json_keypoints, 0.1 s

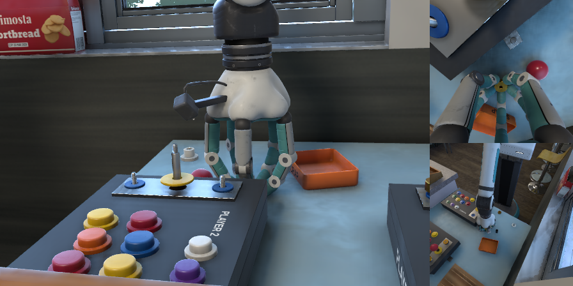R 650 86 818, 0 0 -100, 22 98 0, 20, tips 0 -20 146, 17 -6 147, 11 14 147, -10 14 147, -18 -6 146. Base. Camera 619 -515 1050, -2 96 -28, 100 1 -5
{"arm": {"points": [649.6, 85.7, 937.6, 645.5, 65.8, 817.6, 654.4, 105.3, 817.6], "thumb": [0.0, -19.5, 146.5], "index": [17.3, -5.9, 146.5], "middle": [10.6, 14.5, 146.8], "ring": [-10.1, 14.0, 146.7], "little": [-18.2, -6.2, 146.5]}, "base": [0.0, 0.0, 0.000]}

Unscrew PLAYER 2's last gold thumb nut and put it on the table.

{"arm": {"points": [649.5, 85.7, 937.7, 645.2, 65.0, 817.7, 654.4, 106.0, 817.7], "thumb": [0.0, -20.1, 146.3], "index": [18.0, -5.8, 146.3], "middle": [10.4, 15.2, 146.6], "ring": [-9.9, 14.8, 146.5], "little": [-19.0, -6.0, 146.2]}, "base": [0.2, -0.1, 0.000]}
